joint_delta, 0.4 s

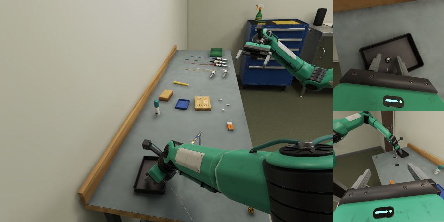R joints 59 21 -33 88 -67 83 -54, 601 -12 300, -25 92 -30, 95 29 11, 110. L joints -53 109 22 97 -116 29 54, 615 580 24, 57 11 -81, 19 -98 1, 44. Torso joints 620. Camera 194 848 608, 65 -55 -53, -67 -74 -5

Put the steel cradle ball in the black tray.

R500500500501500500500500 L587464479533534559443500
